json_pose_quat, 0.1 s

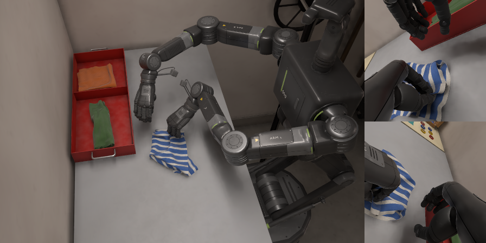R 581 -177 102, 4 10 -99, 37 92 10, 35, tips 15 22 124, 21 72 125, 4 72 125, -12 73 121, -28 75 109. L 488 -125 34, 9 4 -99, -93 -37 -10, 0, tips 15 -39 125, 21 -53 126, 6 -52 127, -13 -47 122, -28 -49 109. Base. Camera 647 752 1234, -13 -60 -79, -98 21 0
{"right": {"position": [0.581, -0.177, 0.102], "rotation": [0.010, 0.191, 0.980, 0.051], "gripper": 0.035, "thumb": [0.015, 0.022, 0.124], "index": [0.021, 0.072, 0.125], "middle": [0.004, 0.072, 0.125], "ring": [-0.012, 0.073, 0.121], "little": [-0.028, 0.075, 0.109]}, "left": {"position": [0.488, -0.125, 0.034], "rotation": [0.041, -0.826, 0.561, -0.029], "gripper": 0.000, "thumb": [0.015, -0.039, 0.125], "index": [0.021, -0.053, 0.126], "middle": [0.006, -0.052, 0.127], "ring": [-0.013, -0.047, 0.122], "little": [-0.028, -0.049, 0.109]}, "base": [0.000, 0.000, 0.000]}

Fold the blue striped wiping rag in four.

{"right": {"position": [0.581, -0.177, 0.103], "index": [0.021, 0.073, 0.125]}, "left": {"position": [0.495, -0.125, 0.027], "rotation": [0.036, -0.826, 0.562, -0.026], "thumb": [0.021, -0.083, 0.100], "index": [0.019, -0.028, 0.114], "middle": [0.005, -0.038, 0.119]}}
